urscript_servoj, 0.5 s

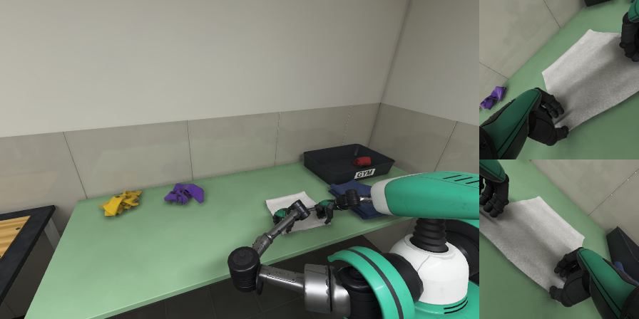R joints 87 45 -78 120 43 -81 70, 531 -81 17, 2 1 -100, 100 8 2, 26, tips 15 26 124, 21 67 125, 4 66 125, -13 67 121, -27 68 109. L joints 86 52 -76 120 44 -77 65, 541 125 17, 3 0 -100, -100 6 -3, 24, tips 14 -27 125, 21 -66 126, 4 -66 125, -13 -67 121, -27 -68 109. Torso joints 144. Base. Camera -138 605 774, 84 -30 -45, -34 -94 1
servoj([1.5221, 0.7924, -1.3658, 2.0934, 0.7565, -1.4105, 1.2142]) # right
rq_move(187) # right
set_thumb([0.015, 0.026, 0.124]) # right
set_index([0.021, 0.067, 0.125]) # right
set_middle([0.004, 0.066, 0.125]) # right
set_ring([-0.013, 0.067, 0.121]) # right
set_little([-0.027, 0.068, 0.109]) # right
servoj([1.4991, 0.9113, -1.3319, 2.1031, 0.7760, -1.3519, 1.1424]) # left
rq_move(192) # left
set_thumb([0.014, -0.027, 0.125]) # left
set_index([0.021, -0.066, 0.126]) # left
set_middle([0.004, -0.066, 0.125]) # left
set_ring([-0.013, -0.067, 0.121]) # left
set_little([-0.027, -0.068, 0.109]) # left
set_torso([0.144])
set_base([0.000, 0.000, 0.0000])

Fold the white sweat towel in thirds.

servoj([1.5189, 0.7948, -1.3682, 2.0928, 0.7547, -1.4075, 1.2136]) # right
rq_move(230) # right
set_thumb([0.015, 0.033, 0.124]) # right
set_index([0.021, 0.057, 0.125]) # right
set_middle([0.004, 0.057, 0.125]) # right
set_ring([-0.013, 0.059, 0.121]) # right
set_little([-0.027, 0.058, 0.109]) # right
servoj([1.4950, 0.9131, -1.3345, 2.1027, 0.7698, -1.3469, 1.1431]) # left
rq_move(248) # left
set_thumb([0.015, -0.038, 0.124]) # left
set_index([0.021, -0.054, 0.125]) # left
set_middle([0.004, -0.056, 0.125]) # left
set_ring([-0.013, -0.059, 0.121]) # left
set_little([-0.027, -0.058, 0.109]) # left
set_base([0.000, 0.000, -0.0002])
